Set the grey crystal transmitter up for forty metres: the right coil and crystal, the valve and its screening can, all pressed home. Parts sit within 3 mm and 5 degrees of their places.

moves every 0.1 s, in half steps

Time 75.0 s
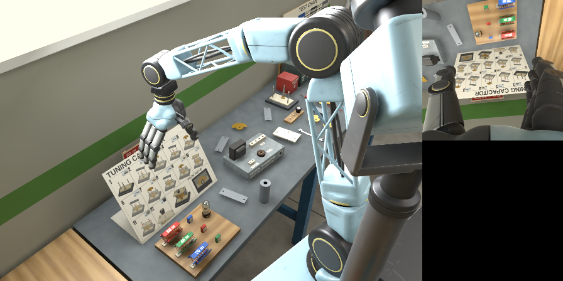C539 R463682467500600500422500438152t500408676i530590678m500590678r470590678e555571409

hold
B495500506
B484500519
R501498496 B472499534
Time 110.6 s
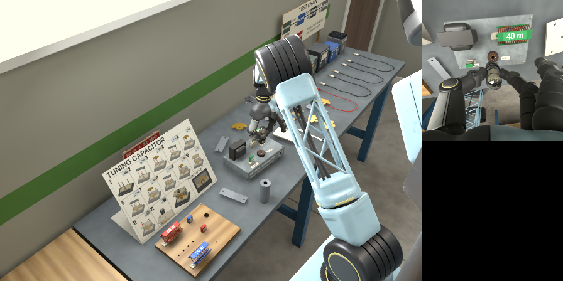C539 R549732544504600502581496559021t500477675i530594676m500521677r470595676e542600444

R508512511
hold
R500500500502500500500
hold
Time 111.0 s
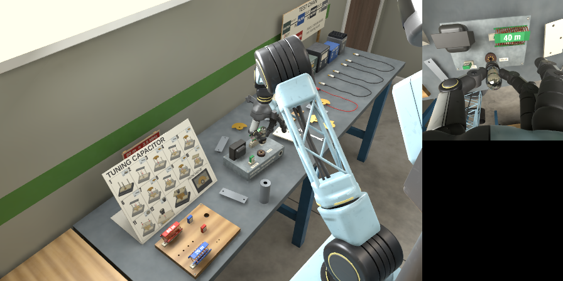C539 R549733544504600503581495559021t500477675i530594676m500521677r470595676e542601445

hold
R499522496
R497544496
R497552496
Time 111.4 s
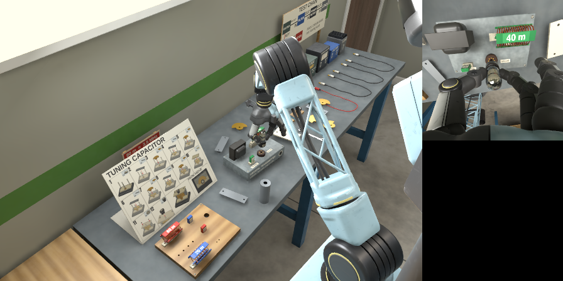C539 R549737544504600503581495559021t500477675i530594676m500521677r470595676e542602447

R498542500
R500528498
R500520500
R500516500
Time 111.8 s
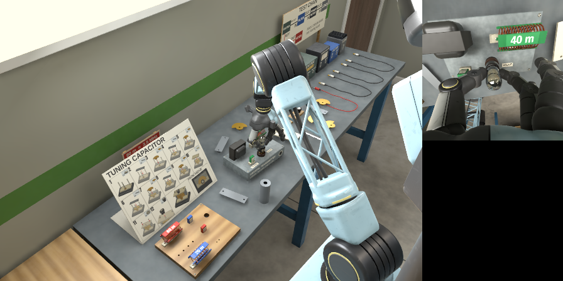C539 R549744544504600503581495559020t500477675i530594676m500521677r470595676e541605449

R500514500
hold
R500514500500500498500
hold
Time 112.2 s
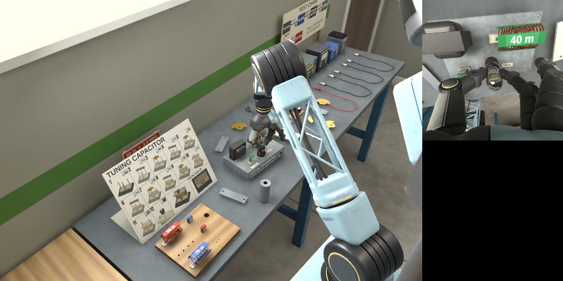C539 R549745544504600503581495559020t500478674i530594676m500522677r470595676e540606450

hold
R502504500
R502496500
hold
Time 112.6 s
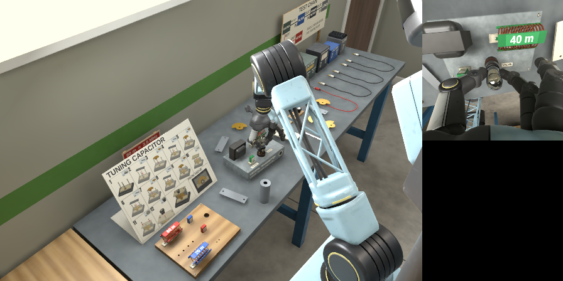C539 R549744544504600503581495559020t500478674i530594676m500522677r470595676e540605449

R502500498
R502502498
R502502498
R502502500
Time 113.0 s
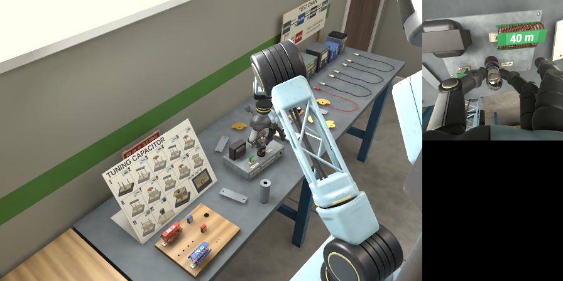C539 R550744544504600503581495559020t500478674i530594676m500522677r470595676e540605449

R500502502
R499502504
R496502503
R496502499
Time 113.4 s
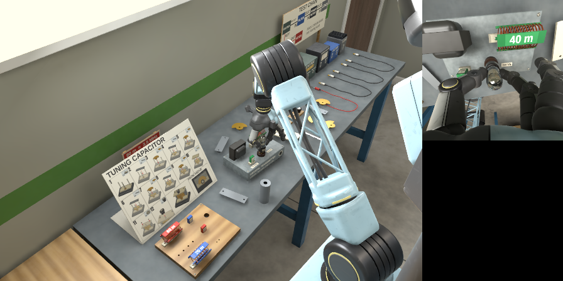C539 R549744544504600503581495559020t500478674i530594676m500522677r470595676e540606449

R497502496
R501500496
R504500497
R502504500
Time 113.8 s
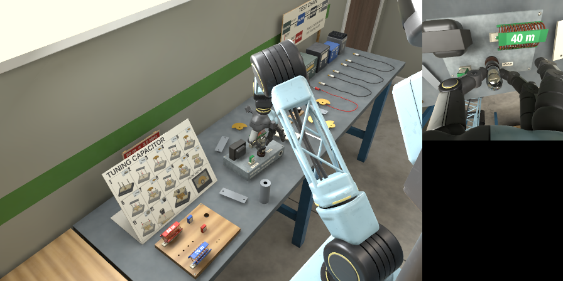C539 R549745543504600503581495559020t500478674i530594676m500521677r470595676e540605449

R500508502
R500510502
R500510500
hold
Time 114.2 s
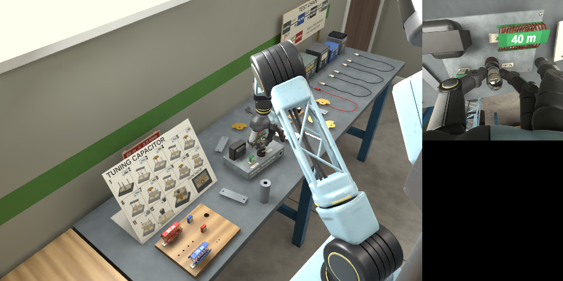C539 R549746544504600503581495559020t500478674i530594676m500522677r470595676e540606450

R500506500
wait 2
R500510500
R500516500
R500520500
R500524500
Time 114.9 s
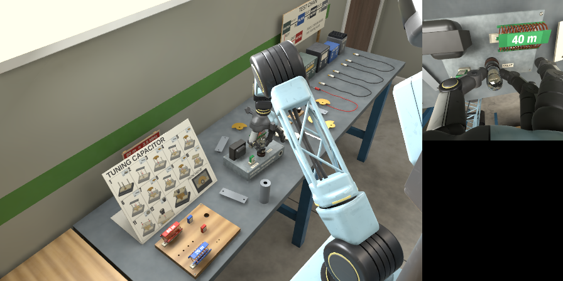C539 R549746544504600503581495559020t500478674i530594676m500522677r470595676e540606450

R500528500
R500526500
R502524500
hold
R502516502
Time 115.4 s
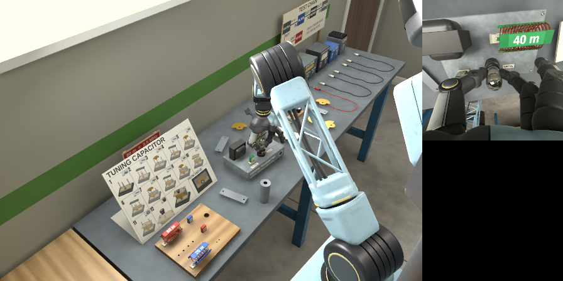C539 R549747544504600504581494559020t500478674i530594676m500521677r470595676e540607450

R502508502
R502502502
R502498500
hold
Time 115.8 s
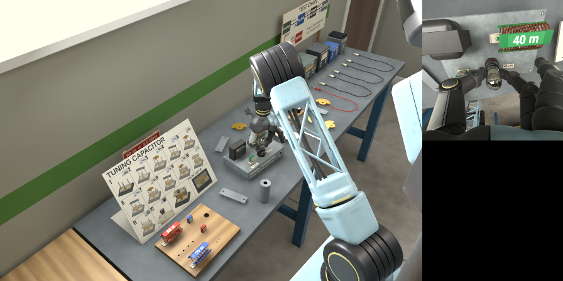C539 R549747544504600503581495559020t500477675i530594676m500521677r470595676e540607450

hold
Rt500517493m500472488
R502500502t500501500m500499500
R500502502t500499500m500500501
Rm500501500
R500502500t500500499
Rm500500499
R500498500t500496500i500502499m500505500r500502499
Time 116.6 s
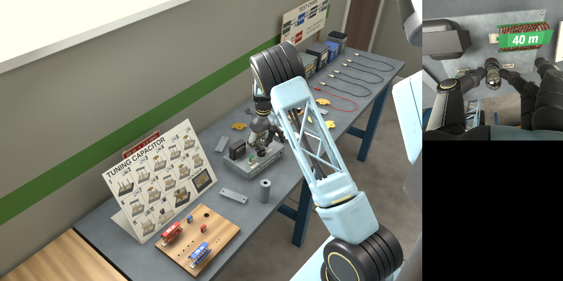C539 R549747544504600503581495559026t500474675i530595676m500524678r470595676e540607450

R500492500t500491501i500515492m500510500r500516492
R500476500t500485501i500520489m500513500r500520488
R500458498t500486501i500517490m500512500r500520487
R501432494t500487500i500514490m500511500r500514489
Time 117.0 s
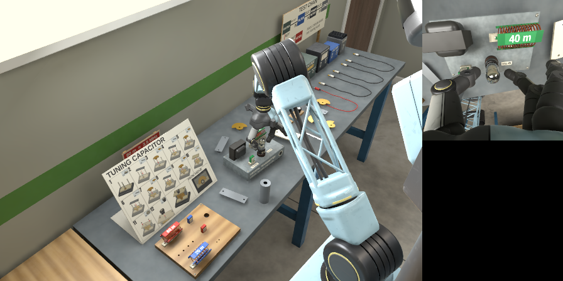C539 R549741544504600503581495559053t500460676i530614666m500537678r470616664e541604448

R499414486t500491500i500511491m500509500r500510492
R498418458i500509493r500506495
R497438427498498500500r500504497
R496466405498496500500
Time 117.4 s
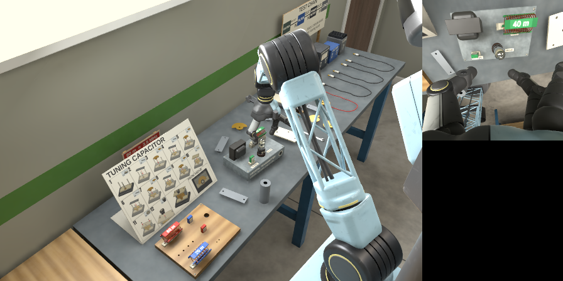C539 R549727535504600503580495559066t500454676i530624657m500544678r470624657e543593436

R497490397498496502500
R496510393r500501499
R495522395498496500500
R493532398
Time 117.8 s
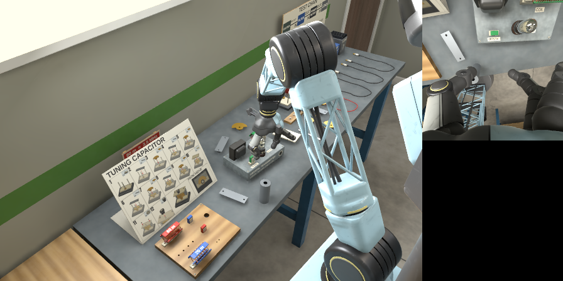C539 R548728511503600504578496562067t500454676i530624657m500544678r470623658e547584422

R494540401496498501500
R495546409
R495548421
R495540442
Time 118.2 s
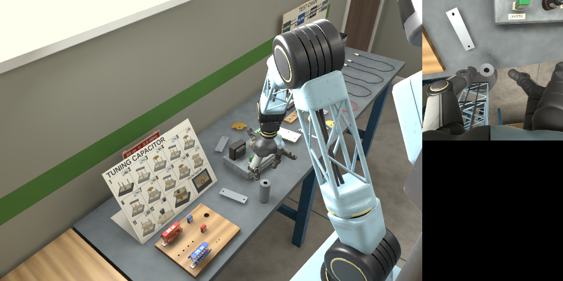C539 R547736494502600502578497562067t500454676i530624657m500544678r470623658e548580416

R497528464
R499514486
hold
R500500500
hold
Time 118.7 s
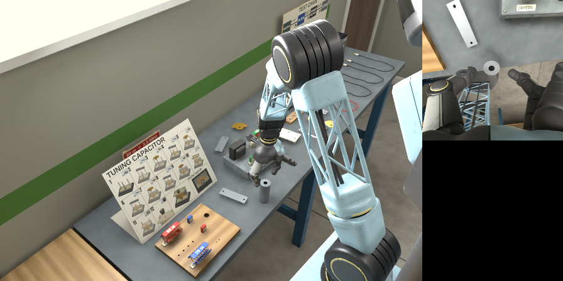C539 R547740490502600502578497562067t500454676i530624657m500544678r470623658e548580416

R500504500t500502500m500499500
R502522498t500505500m500495500
R502546498
R502570498t500505500m500495500
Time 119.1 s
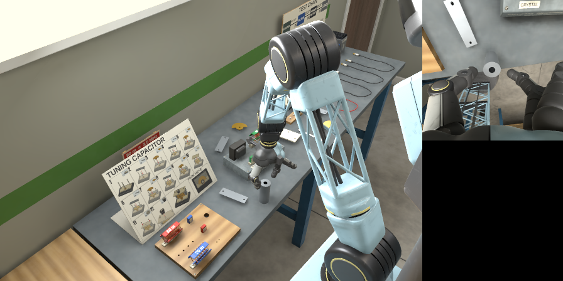C539 R547745489502600502578497562061t500457676i530624657m500541678r470623658e546582419

R502580500t500505500m500495500
R500566498502500500500t500505500m500495500
R500540498t500505500m500495500
R500516498t500505500m500495500
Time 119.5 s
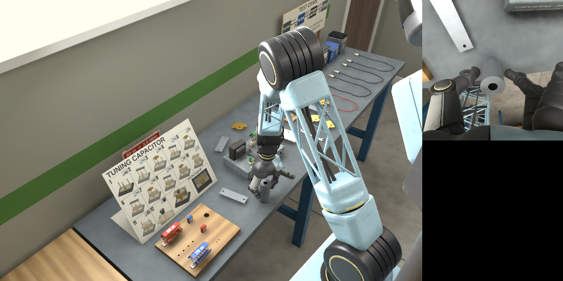C539 R547758489503600502578496562050t500462676i530624657m500536678r470623658e543589429

Rt500505500m500495500
Rt500505500m500495500
R500500500t500505500m500495500
Rt500505500m500496500
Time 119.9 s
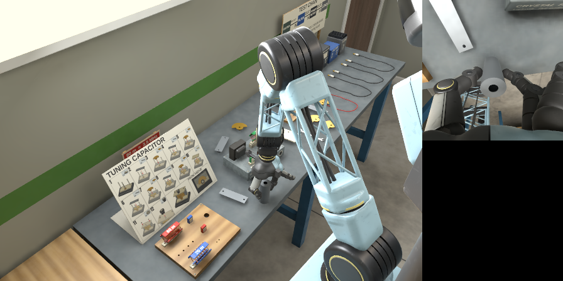C539 R547759489503600502578496562040t500467676i530624657m500530678r470623658e543589429

Rt500501500m500499500
Rt500513496i500498502m500480493r500499500
Rt500526490i500495505m500461483r500496503
Rt500535484i500492507m500450472r500493506
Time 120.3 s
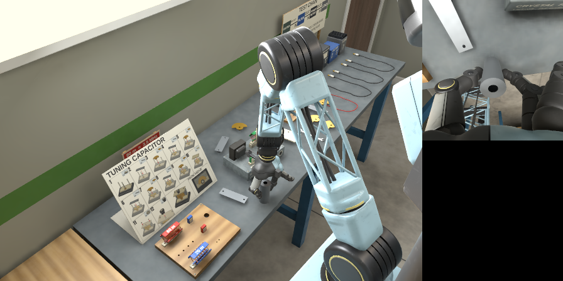C539 R547759489503600502578496562035t500469675i530621660m500528677r470617664e543589429

Ri500492507m500451474r500494505
Rt500534485i500492506m500450473r500495504
Ri500492506r500495503
R500496500i500493505r500496503
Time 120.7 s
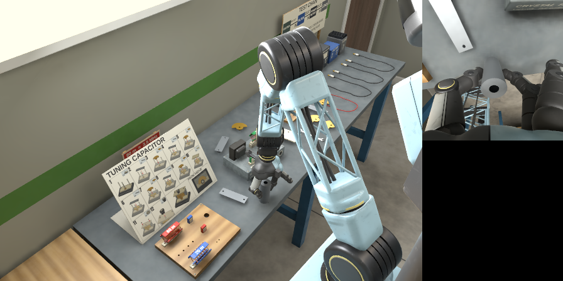C539 R547759489503600502578496562034t500470675i530612668m500528677r470610669e543589429

R500480502i500494504r500497502
R501460506i500497502r500495503
R501440526i500498501r500498501
R499426549i500498501r500498501
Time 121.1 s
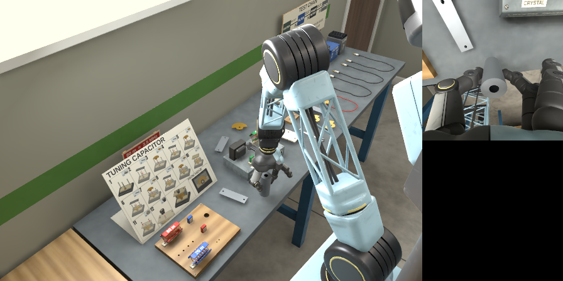C539 R547749493503600503578496562034t500470675i530607671m500528677r470606671e544586424

R498422567i500498501r500497502
R500424573i500497502r500496502
R502430577500502500500
R503434579
